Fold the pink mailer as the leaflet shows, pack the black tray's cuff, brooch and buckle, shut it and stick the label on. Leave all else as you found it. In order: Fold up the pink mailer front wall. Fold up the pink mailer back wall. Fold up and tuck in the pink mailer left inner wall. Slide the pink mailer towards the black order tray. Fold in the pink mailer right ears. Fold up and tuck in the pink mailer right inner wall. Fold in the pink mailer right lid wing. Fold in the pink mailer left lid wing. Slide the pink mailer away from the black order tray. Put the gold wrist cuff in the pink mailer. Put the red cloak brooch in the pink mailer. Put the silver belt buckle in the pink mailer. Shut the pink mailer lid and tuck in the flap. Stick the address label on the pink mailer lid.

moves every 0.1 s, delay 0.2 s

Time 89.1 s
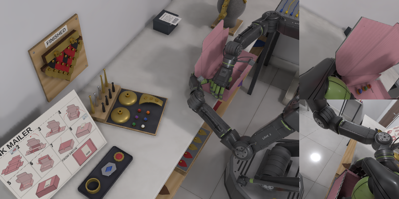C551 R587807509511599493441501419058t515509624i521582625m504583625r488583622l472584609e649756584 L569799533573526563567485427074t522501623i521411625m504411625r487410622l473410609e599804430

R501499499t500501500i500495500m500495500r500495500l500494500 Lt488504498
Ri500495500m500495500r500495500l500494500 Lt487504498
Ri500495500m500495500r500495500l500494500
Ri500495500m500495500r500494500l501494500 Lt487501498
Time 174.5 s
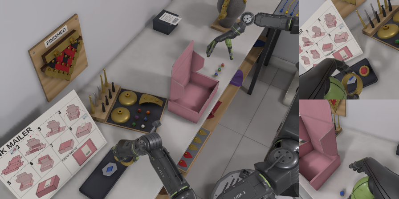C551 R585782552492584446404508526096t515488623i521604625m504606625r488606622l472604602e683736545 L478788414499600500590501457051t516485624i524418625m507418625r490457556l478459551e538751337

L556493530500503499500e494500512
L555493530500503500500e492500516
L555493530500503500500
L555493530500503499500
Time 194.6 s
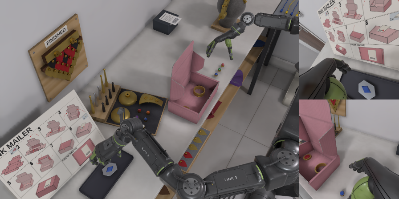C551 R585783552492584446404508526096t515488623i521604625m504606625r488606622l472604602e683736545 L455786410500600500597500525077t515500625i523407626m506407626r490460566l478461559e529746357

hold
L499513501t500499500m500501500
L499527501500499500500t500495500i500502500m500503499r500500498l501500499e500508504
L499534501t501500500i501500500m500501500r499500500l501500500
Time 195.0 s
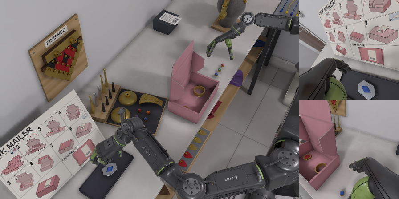C551 R585783552492584446404508526096t515488623i521604625m504606625r488606622l472604602e683736545 L455787410499600500597501525077t515500625i523407626m506407626r490460566l478461559e529746357

L499533501t500495500i500503500m500503500r500500499l500500499
L500533500500499500500t500502500i501500500m500499501r500500501l500500501
L500530500m500499500
L500525499i500499500
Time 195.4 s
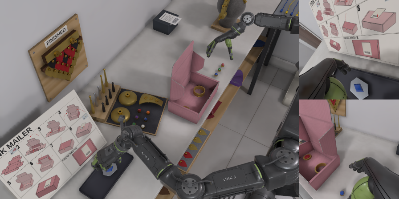C551 R585783552492584446404508526096t515488623i521604625m504606625r488606622l472604602e683735545 L454802411500600500597500526072t515496625i524409626m506409625r490460565l479461559e530750359

L500517499
L501508500
hold
Lt500499500m501501500
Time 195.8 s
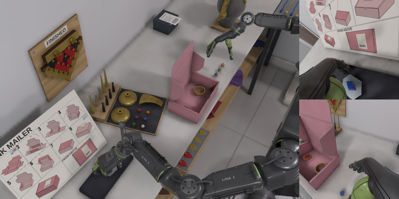C551 R585783552492584446404508526096t515488623i521604625m504606625r488606622l472604602e683735545 L454811411500600500596501526075t515498625i524408626m506409625r490460566l479461560e530755360

Lt500494500i500503500m501504500r500499498l500500498
Lt500493500m501505500r500500497
Lt501492500i500504500m500505500l501500497
Lt501492500i500504500m500505500r500500497
L500501499t501492500i500505500m500505500r500500497l501499498
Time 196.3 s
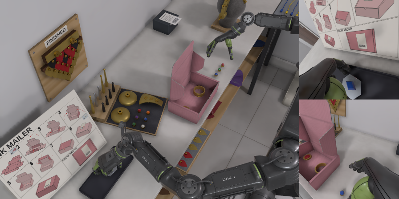C551 R585783552492584446404508526096t515488623i521604625m504606625r488606622l472604602e683735545 L454811411500600500596500526072t514497625i524410626m506410625r490459564l479461558e530755360

L500500498t501492500i500505500m500505500l500500498
Lt500493500i500506500m500505500r500500497l500500498
L501499499t500493500i500506500m500505500l500500498
L502497499t500492500m500506500r500499497l500499498
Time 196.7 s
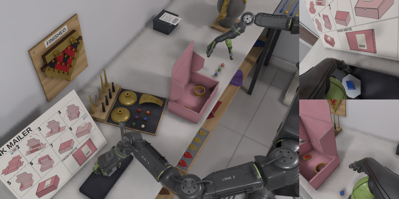C551 R585783552492584446404508526096t515488623i521604625m504606625r488606622l472604602e683735545 L454811411500600500596500526061t515491625i524414626m506416625r490460561l479460555e530755361

L501495499l500499498
L500491499t500492499m500506499r499499498l500499498
L501488499t500491499l500499498
L501482499
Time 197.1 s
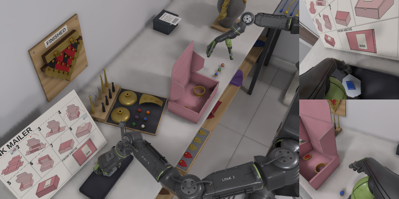C551 R585783552492584446404508526096t515488623i521604625m504606625r488606622l472604602e683735545 L454810411500600500596500526058t515490625i524417626m506417625r491459558l479459553e530755360

L501477499r500499499e499488497
L501472499
L501471499
L501481500
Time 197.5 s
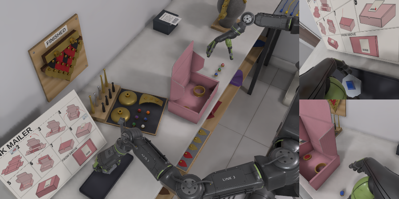C551 R585783552492584446404508526096t515488623i521604625m504606625r488606622l472604602e683735545 L454803411500600500597500526057t516490624i524417626m506417625r490459557l478458551e530752359

L500493500
hold
hold
L524495512500506500500
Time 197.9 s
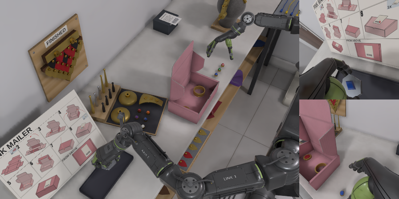C551 R585783552492584446404508526096t515488623i521604625m504606625r488606622l472604602e683736545 L454795411500600500596500526057t516490624i524417626m506417625r490458556l478458551e529749359

L547491525500512500500
L557489529500515501500
L557490529500515500500e502497491
L555491529500514499500e500495498
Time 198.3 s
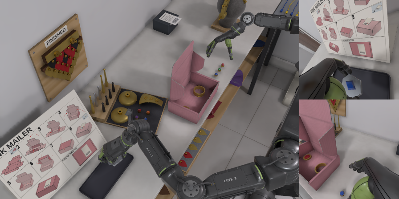C551 R585783552492584446404508526096t515488623i521604625m504606625r488606622l472604602e683736545 L467793418499600500599501515057t516490624i524417626m506417625r490458556l478458551e531749354

L555491530500514499500
L556490530500515499500
L557490530500515499500
L557490530500515500500
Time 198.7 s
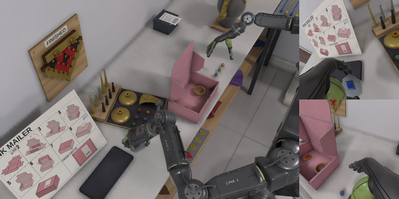C551 R585783552492584446404508526096t515488623i521604625m504606625r488606622l472604602e683735545 L488790429499600500600501496057t516490624i524417626m506417625r490458556l478458551e531748353

L556490530500515500500e495496521
L556490530500515499500
L556491530500514499500
L555491530500514499500
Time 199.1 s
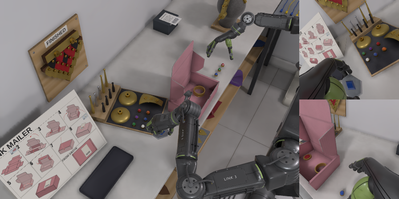C551 R585783552492584446404508526096t515488623i521604625m504606625r488606622l472604602e683735545 L512786443499600500597501474057t516490624i524417626m506417625r490458556l478458551e529748360

L553491531500515499500
L549493536500517500500e500496541
L544494541501519500500e503494543
L540496546501521499500
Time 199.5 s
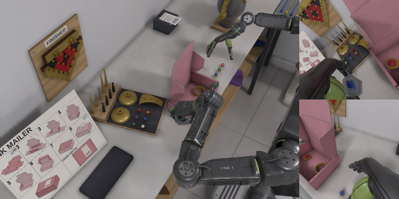C551 R585783552492584446404508526096t515488623i521604625m504606625r488606622l472604602e683736545 L536783457500600500588500453057t516490624i524417626m506417625r490458556l478458551e528747375

L537498549500522499500
L535497550500522500500
L531499549501522500500t499492500r500499499
L514505544501517500500
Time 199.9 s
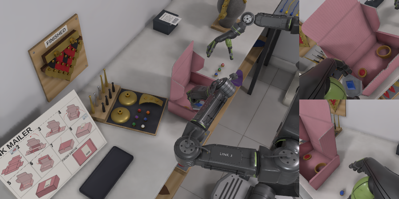C551 R585783552492584446404508526096t515488623i521604625m504606625r488606622l472604602e683735545 L554781477500600500570500429057t516490624i524417626m506417625r490458556l478458551e530746395

L495514537501511500500e509505519
L480528528501505500500e505513507
L473541518e504521502
L477553510e504528497
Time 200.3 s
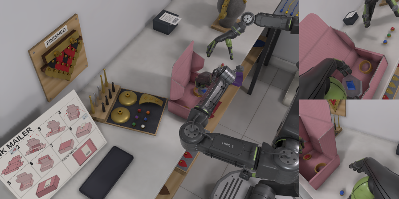C551 R585783553492584446404508526096t515488623i521604625m504606625r488606622l472604602e683735545 L561784497499600499550500413058t515490625i524417626m506417625r490457556l478458551e535747409

L486557504501500500500e505530496
L493542500
L497522498
L499508498
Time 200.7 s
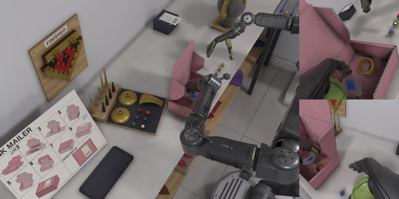C551 R585783552492584446404508526096t515488623i521604625m504606625r488606622l472604602e683735545 L553805503500600500548500412058t515490625i524417626m506417625r490457556l478458551e537757409

hold
hold
hold
hold
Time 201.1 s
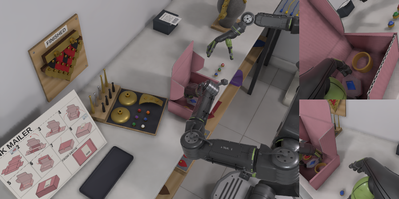C551 R585783552492584446404508526096t515488623i521604625m504606625r488606622l472604602e683735545 L552811503500600500548500412058t515490625i524417626m506417625r490457556l478458551e538761408

Lt500496500i500501500m500503500
Lt501500500i499500500m500501500
Lt500502500i500498500m500498500
Lt500504500i500495500m500495500
Lt500507500i500491500m500491500r500501502l500501501
Lt500508500i500491500m500491500r500502506l501503503
